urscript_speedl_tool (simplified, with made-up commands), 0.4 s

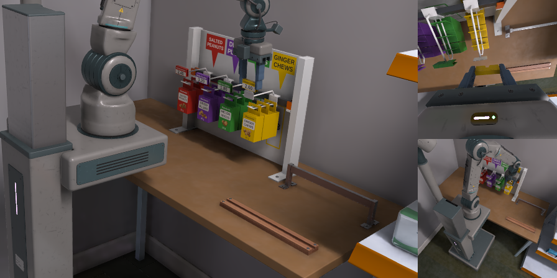R 153 405 1511, 6 100 5, 64 0 -77, 54. Base. Camera 707, 3 36 93, 100 -8 0

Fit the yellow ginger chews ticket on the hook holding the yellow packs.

speedl(in_tool([0.028, -0.034, 0.010, 0.00, -0.01, -0.12]), a=5)
rq_move(135)
set_base([0.000, 0.000, 0.000])
